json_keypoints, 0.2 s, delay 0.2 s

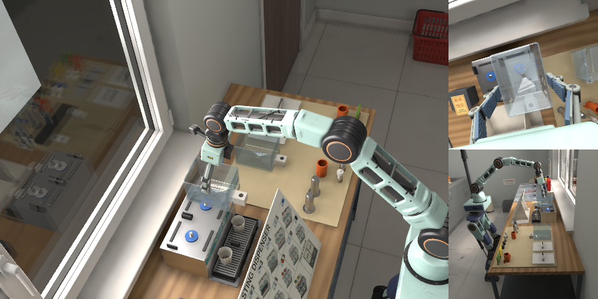R 708 -69 287, 17 0 -99, 0 -100 0, 109. Base. Camera 204 842 1583, 30 -59 -75, -93 -36 -8
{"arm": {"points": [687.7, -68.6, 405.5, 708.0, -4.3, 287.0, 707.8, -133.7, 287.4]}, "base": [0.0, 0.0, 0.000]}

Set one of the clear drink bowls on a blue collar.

{"arm": {"points": [706.8, 30.8, 416.9, 727.3, 90.7, 298.7, 727.4, -28.9, 298.6]}, "base": [0.0, -0.1, 0.000]}
